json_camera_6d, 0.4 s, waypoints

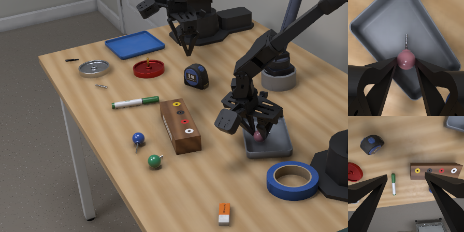R 25 -181 1519, 5 85 52, 26 50 -83, 66. L 207 46 1419, 25 73 63, 74 28 -62, 30. Camera 1516, -8 -86 -50
{"right": {"position": [0.025, -0.181, 1.519], "rotation": [0.965, -0.172, 0.197, 0.258, 0.495, -0.830], "gripper": 0.066}, "left": {"position": [0.207, 0.046, 1.419], "rotation": [0.627, -0.621, 0.470, 0.737, 0.278, -0.617], "gripper": 0.030}}

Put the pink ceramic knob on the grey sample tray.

{"right": {"position": [0.025, -0.181, 1.519], "rotation": [0.965, -0.174, 0.197, 0.258, 0.494, -0.830], "gripper": 0.066}, "left": {"position": [0.207, 0.047, 1.420], "rotation": [0.625, -0.622, 0.472, 0.739, 0.277, -0.614], "gripper": 0.050}}
